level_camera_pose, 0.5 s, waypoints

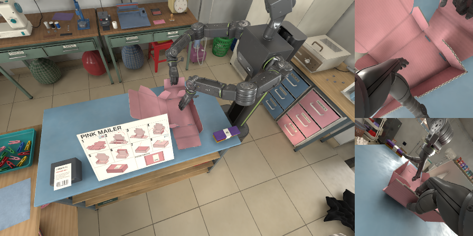R 39 870 853, 4 98 -22, 18 -22 -96, 1, tips 13 29 105, 17 43 105, 3 43 106, -11 43 103, -23 75 91. L 135 892 699, 48 86 18, 80 -51 31, 81, tips 13 31 89, 17 -110 90, 4 -110 91, -11 -111 88, -26 -105 69. Base. Camera 1777, 5 84 54, 100 -6 0
R510718463504598478518478404001t500500500i500500500m500500500r500500500l500500500 L534723425548586518580449531081t500500500i500500500m500500500r500500500l500500500 B500500500

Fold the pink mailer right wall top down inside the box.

R510718463504598478518478404000t502521490i499490495m501494497r501495499l501496501 Lr501500500
